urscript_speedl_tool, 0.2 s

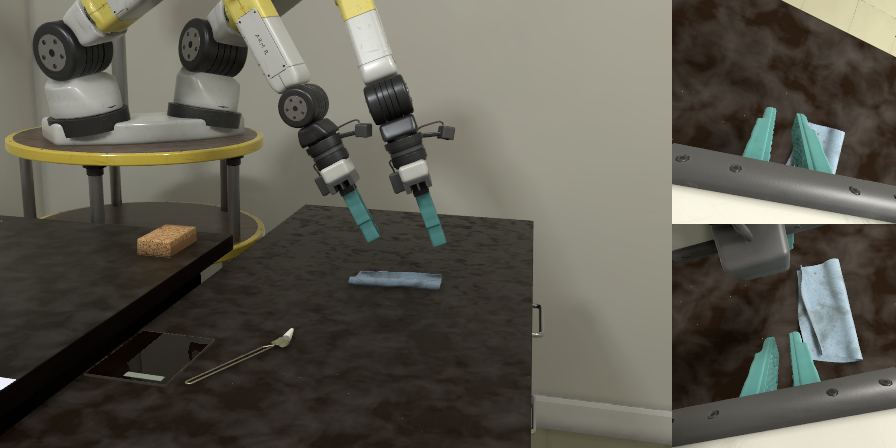R 70 364 1370, 48 86 -14, -11 -10 -99, 16. L 189 366 1352, 36 92 -14, -11 -10 -99, 22. Camera 433, 0 25 97, 100 -2 0

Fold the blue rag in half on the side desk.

speedl(in_tool([-0.035, 0.091, 0.059, 0.17, -0.02, 0.09]), a=5) # right
rq_move(221) # right
speedl(in_tool([-0.024, 0.095, 0.070, 0.20, 0.00, 0.08]), a=5) # left
rq_move(221) # left
